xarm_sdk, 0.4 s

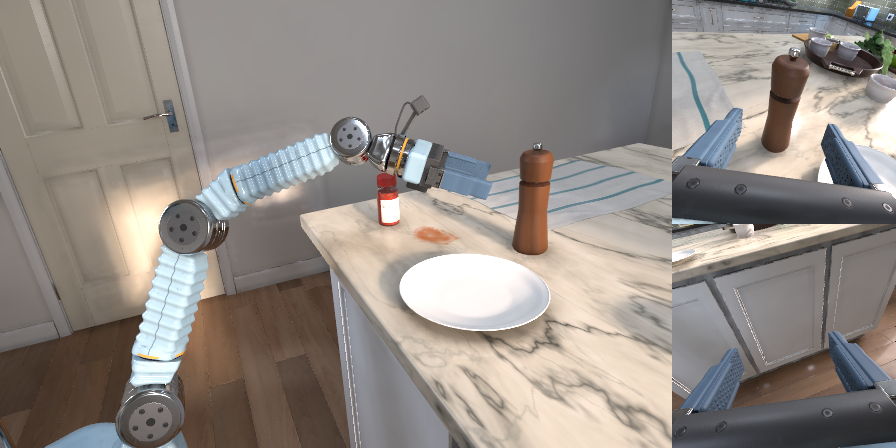R 325 -257 930, 82 45 -35, 49 -87 3, 94. L 581 539 1037, 94 16 -30, 17 -99 -1, 87. Camera 696 -178 1273, -44 81 -39, 89 44 -10
right.set_servo_cartesian([325.0, -257.2, 930.1, 175.6, -69.3, 33.6])
right.set_gripper_position(850)
left.set_servo_cartesian([581.0, 539.1, 1037.1, -178.9, -72.4, 8.7])
left.set_gripper_position(791)

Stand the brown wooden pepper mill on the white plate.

right.set_servo_cartesian([324.9, -257.3, 930.1, 175.6, -69.3, 33.6])
left.set_servo_cartesian([628.7, 548.1, 1011.7, -180.7, -71.9, 11.0])
